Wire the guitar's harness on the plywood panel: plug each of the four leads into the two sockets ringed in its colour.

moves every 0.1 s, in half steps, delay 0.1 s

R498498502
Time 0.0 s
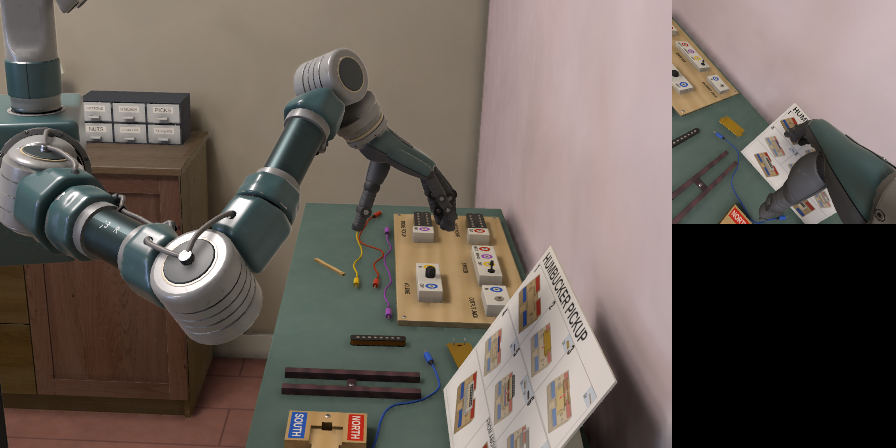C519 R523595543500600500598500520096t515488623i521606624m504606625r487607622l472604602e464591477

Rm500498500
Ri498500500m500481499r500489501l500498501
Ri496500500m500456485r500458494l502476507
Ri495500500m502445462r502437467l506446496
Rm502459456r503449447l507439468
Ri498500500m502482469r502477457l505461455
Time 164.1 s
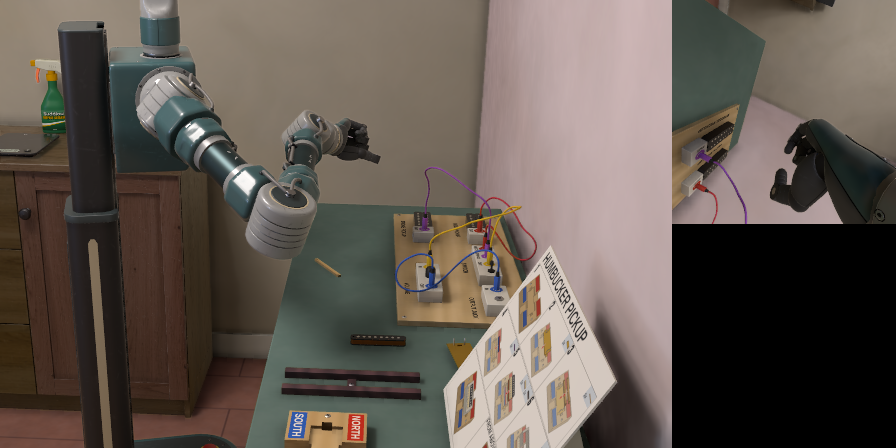C519 R523619708591532526472503596013t517527606i518567608m506543574r490540566l479539560e479614593

hold
hold
hold
R498498502
hold
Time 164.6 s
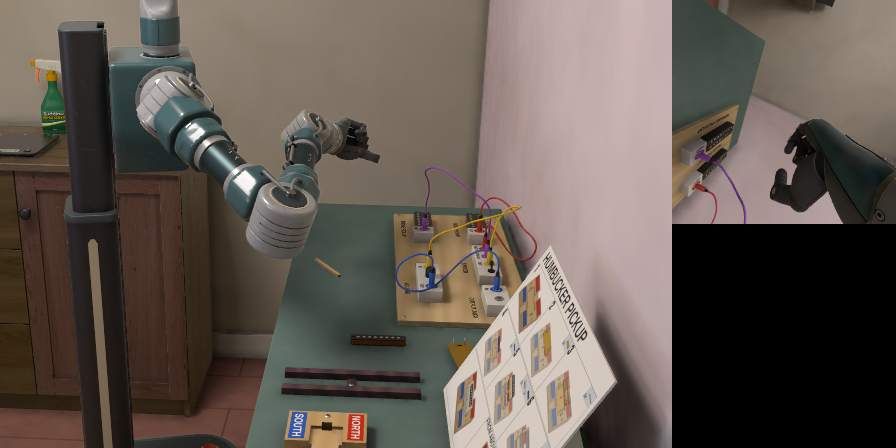C519 R523619708591532526472503596013t517527606i518567608m506543574r490540566l479539560e479614593

hold
hold
hold
hold
hold
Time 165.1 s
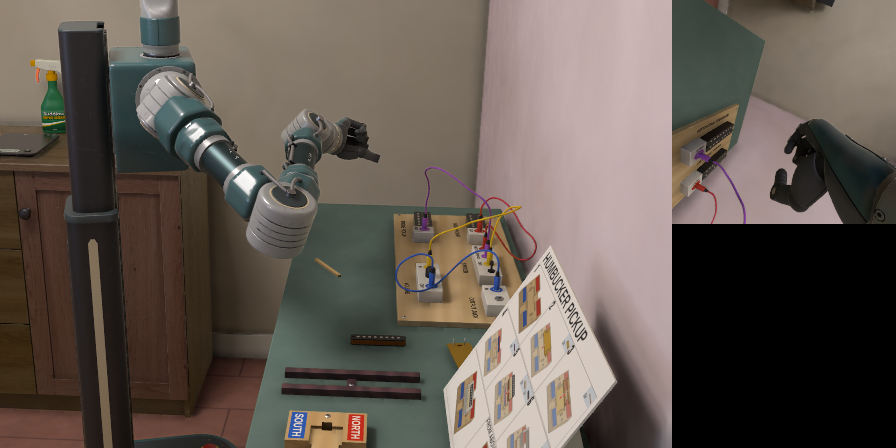C519 R523619708591532526472503596013t517527606i518567608m506543574r490540566l479539560e479614593

done
